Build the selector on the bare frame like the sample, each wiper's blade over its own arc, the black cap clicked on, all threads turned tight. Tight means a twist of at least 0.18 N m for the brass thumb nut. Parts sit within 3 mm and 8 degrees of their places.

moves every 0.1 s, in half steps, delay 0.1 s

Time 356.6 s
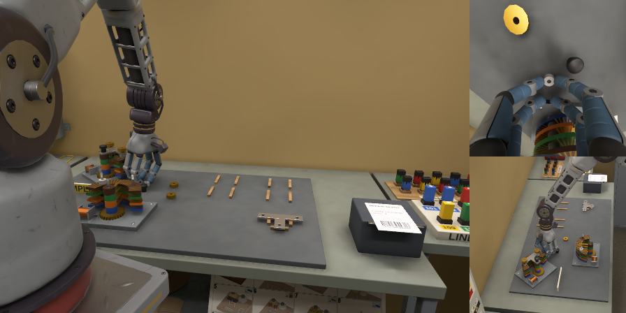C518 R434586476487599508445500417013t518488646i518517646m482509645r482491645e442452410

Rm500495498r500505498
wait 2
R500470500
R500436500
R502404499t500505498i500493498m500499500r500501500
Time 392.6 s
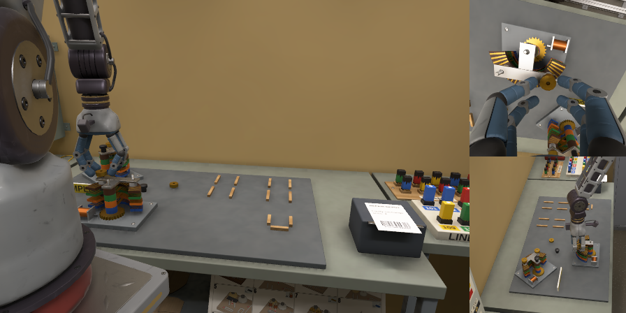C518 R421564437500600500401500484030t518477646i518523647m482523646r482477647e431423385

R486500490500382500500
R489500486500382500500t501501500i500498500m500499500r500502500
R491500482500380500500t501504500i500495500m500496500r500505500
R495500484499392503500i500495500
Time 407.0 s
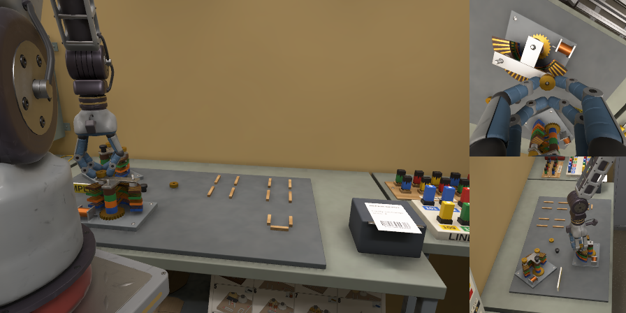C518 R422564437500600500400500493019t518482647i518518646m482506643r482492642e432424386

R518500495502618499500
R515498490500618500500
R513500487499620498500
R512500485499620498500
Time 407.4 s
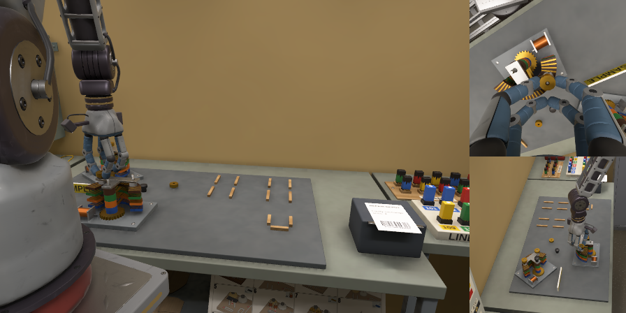C518 R425564436500600500432500574019t518483647i518518646m482506643r482492642e433423385

R508500483500620500500
R503500482500620500500
R500500481499618498500
R495500482499618498500
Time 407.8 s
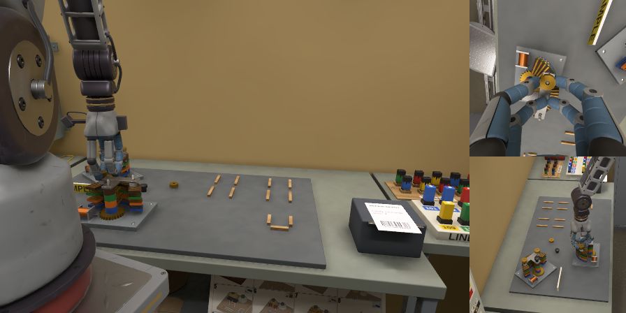C518 R426564433500600500505500600019t518482647i518518646m482506643r482492642e434422384

R492500484501620497500
R489500486502620499500
R485500488500620500500
R483500492500620500500
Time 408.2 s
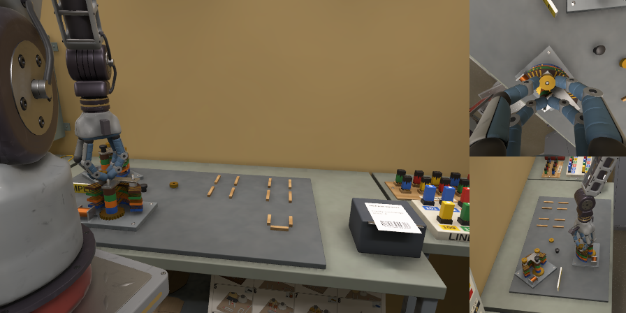C518 R425564430500600501581500559019t518482647i518518646m482506643r482492642e433421382

R483500496499620498500
R484500501499620498500
R483500504500620500500i500487495
R484500508500620500500t500505498i500494498m500499500r500501500
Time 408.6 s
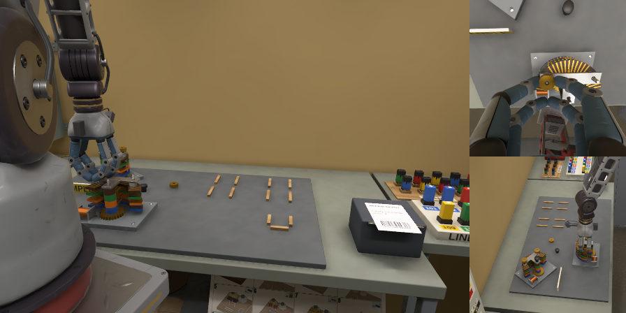C518 R420564429500600500593500463019t518482647i518517646m482506643r482492642e430421382

R486500511499618498500t500501500i500501500m500501500r500499500
R490500511499588498500t500499500
R496500505502542499500i500501500m500501500r500499500
Rt500499500i500501500m500501500r500499500
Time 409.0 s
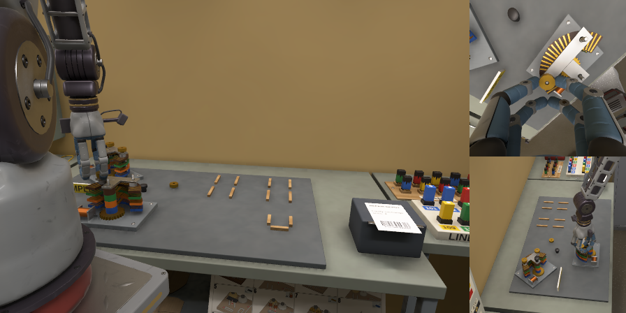C518 R418564431500600500548500412022t518481647i518519647m482507643r482492643e429422383

Rt500499500i500502500m500502500r500498500
Rt500495500i500505500m500507501r500493501
R500500500500496500500t500496499i500504500m500511502r500490502
R504500495498460501500t500498500m500511503r500490503
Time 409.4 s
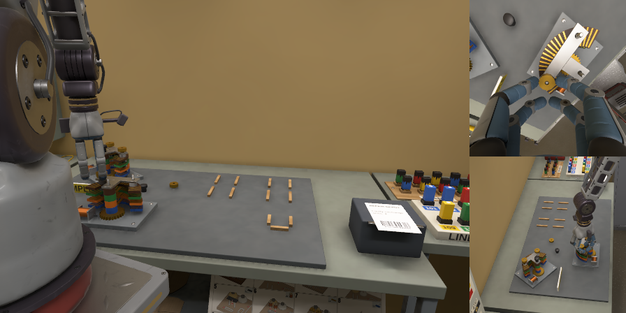C518 R418564431500600500544500410029t518477647i518522647m482512643r482487643e429422382

R510500489498412501500m500509503r500492503
R514500489501386502500t500501500r500495502
R515500490501382502500m500503501r500497501
R516500495500382500500m500502500
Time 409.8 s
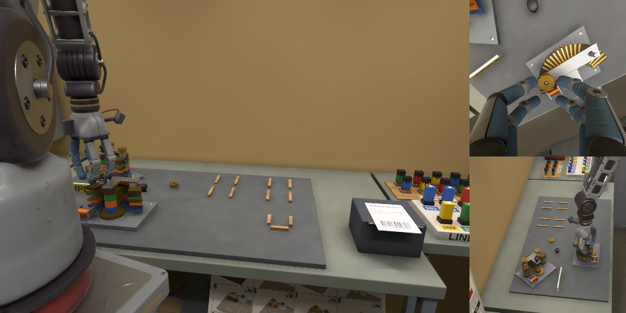C518 R420564429500600500589500455031t518476647i518523647m482522647r482478646e431421382

R518500498500380500500
R518500503498380501500r500499500
R516500506498380501500
R514500510501380502500
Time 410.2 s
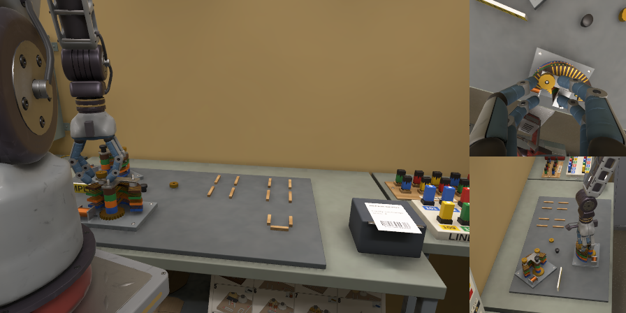C518 R424564429500600500591500542031t518476647i518523647m482523646r482477646e433421382

R513500513501380502500
R510500515500380500500
R506500517500380500500
R500500519500382500500
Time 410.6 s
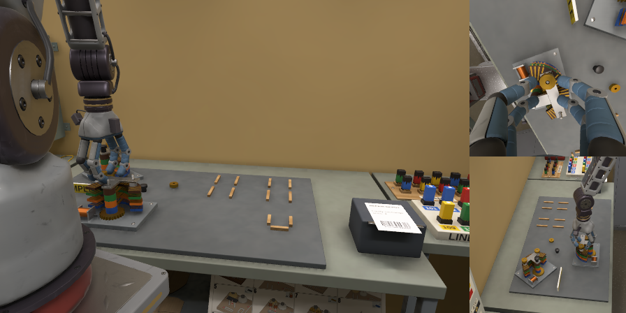C518 R426564431500600500534500594031t518476647i518523647m482523646r482477646e434421383

R497502518498382501500
R492500517498380501500
R491500515501380502500
R486500511501380502500
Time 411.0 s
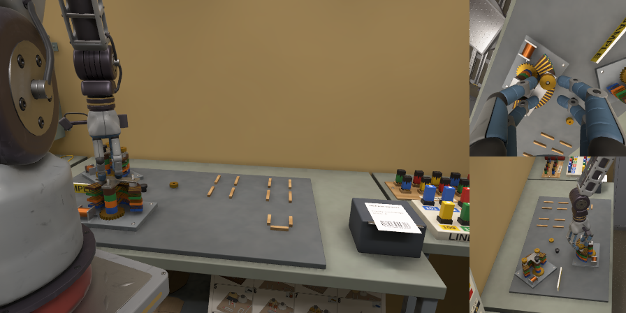C518 R426564435500600500448500586031t518476647i518523647m482523646r482477646e434423385

R485500510500380500500
R483500506500380500500
R482500502498382501500
R483500496499382503500
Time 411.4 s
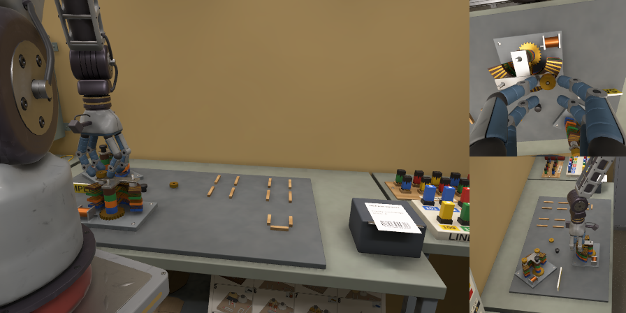C518 R423564437500600500401500513031t518476647i518523647m482523646r482477646e432424386

R483500492501380502500
R486500490501380502500
R487500487500380500500t500501500i500499500m500499500r500501500
R490500485500380500500t500505500i500496500m500496500r500504500
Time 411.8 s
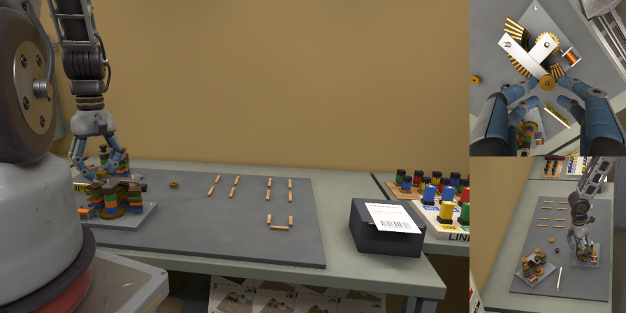C518 R419564436500600500428500430031t518477647i518523647m482523646r482477646e430423385

R494500483500384500500i500495500m500495500
R498500489500422500500t500505500i500495500m500495500r500505500
R500500496500468500500t500501500i500495500m500495500r500505500
Rt500503499i500497499m500498499r500502499
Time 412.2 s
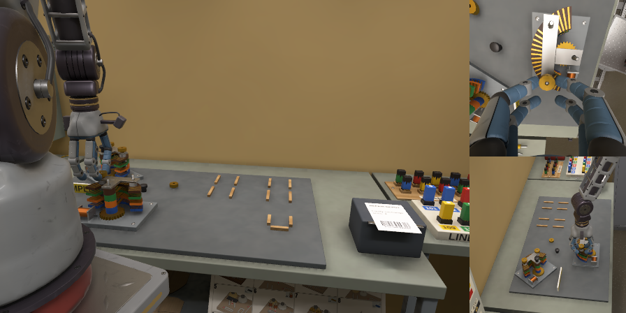C518 R417564433500600500498500400023t518480647i518519647m482519646r482481646e429423383

Rt500506498i500492497m500494498r500506498
R500500500500504500500t500510496i500487495m500490496r500510496
R502500506500542500500i500487495m500490496
R503500512500588500500t500511496i500486495m500493497r500507497
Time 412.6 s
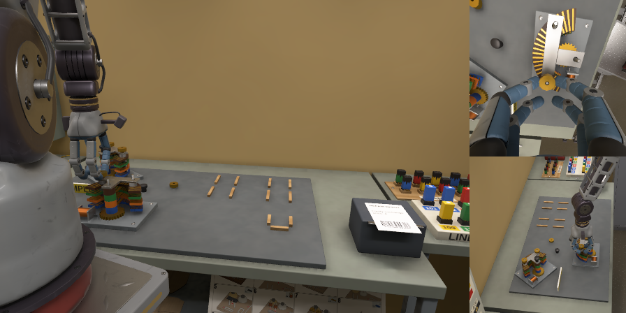C518 R417564433500600500500500400020t518481647i518518646m482512644r482488644e429423383

R507500515500612500500
R510498515500618500500m500498500r500502500
R513498513500620500500
R515500509499620498500
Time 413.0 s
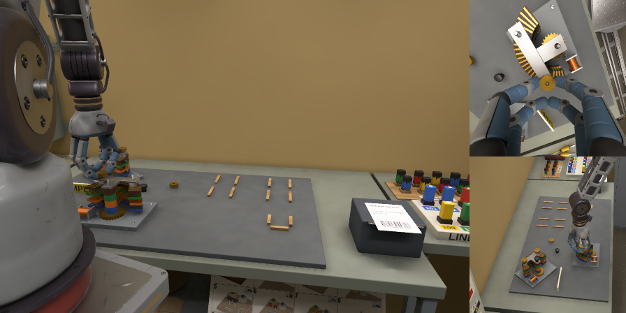C518 R419564436500600500431500427019t518482646i518518646m482507642r482493642e430423385

R518500505499620498500
R518500503500620500500
R518500498502620499500
R517500494499618498500
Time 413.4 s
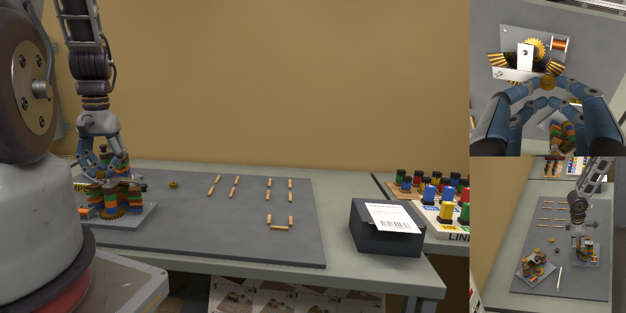C518 R422565437500600500400500509019t518483646i518518646m482507643r482493643e432424386

R515500490499618498500
R513500487500620500500
R511498484502620499500
R507498481499620498500
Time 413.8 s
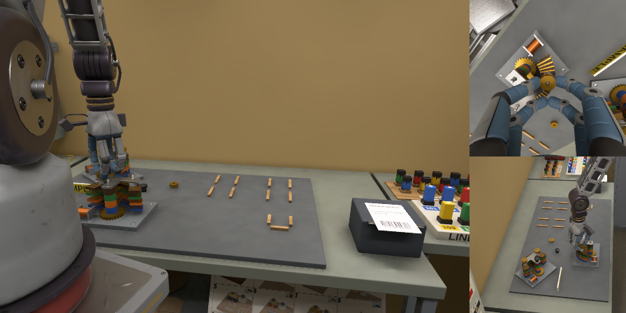C518 R426565435500600500445500583019t518483646i518518646m482507643r482493643e434423385

R503500482499620498500
R498500482500620500500
R494498483500618500500
R490498485499618498500
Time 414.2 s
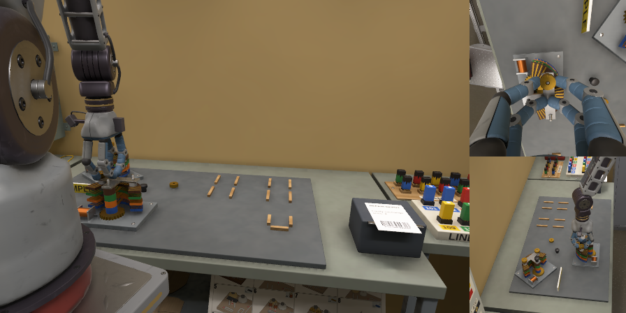C518 R426565432500600500531500595019t518483646i518518646m482507643r482493643e434422383

R487500487499620498500
R486500490500620500500
R485500491500620500500
R503500498500474500500
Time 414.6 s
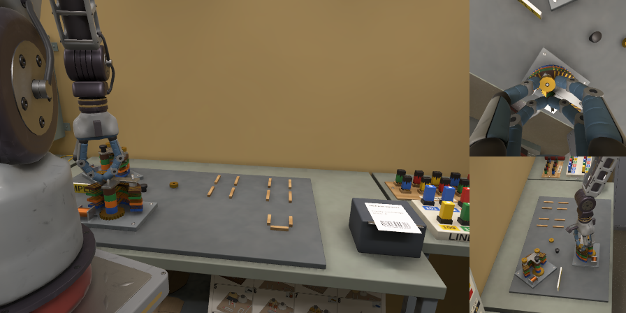C518 R423564430499600501597500526019t518483646i518518647m482507643r482493643e432421382

Rt500510497i500485495m500497499r500503499
hold
hold
hold
